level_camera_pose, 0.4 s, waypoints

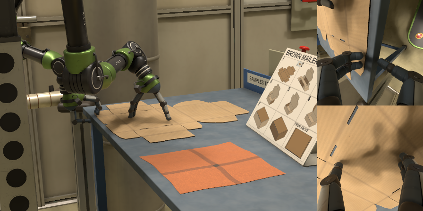R -52 511 1871, 0 100 -1, -91 1 42, 126, tips 0 -75 146, 12 74 146, -12 75 146. L -269 541 1969, 62 75 23, -70 67 -26, 29, tips 0 24 130, 12 -22 130, -12 -23 131. Base. Camera 536, -1 25 97, 100 4 0
R487628718500600499409501542126t500500500i500500500m500500500 L433635742562575523430567474029t500500500i500500500m500500500 B500500500

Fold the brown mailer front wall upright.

R498628714502600499409502541126t500501500 L433635742562575523430567474028t500499500
